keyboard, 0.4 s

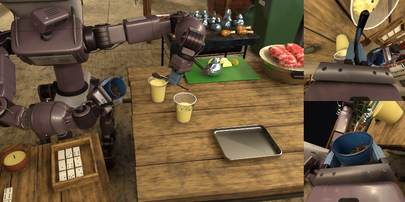R -159 568 897, 49 -12 86, 56 80 -20, 77. L 83 547 927, -37 92 -10, -60 -32 -74, 8. Camera 684, -1 57 82, 100 1 0

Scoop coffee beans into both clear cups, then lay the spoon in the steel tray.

R> x10 L> d1 r2 w3 k14 j8 x8
